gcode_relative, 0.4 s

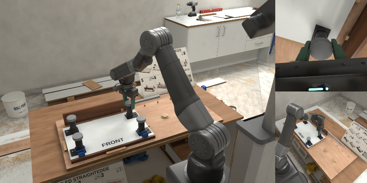R 621 114 933, 0 0 -100, 91 41 0, 48. Base. Camera -508 520 1671, 81 -33 -48, -39 -92 -3

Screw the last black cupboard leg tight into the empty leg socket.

G91 G1 X0.1 Y0.1 Z-0.3 A-0.1 B0.0 C-51.0 S39.4
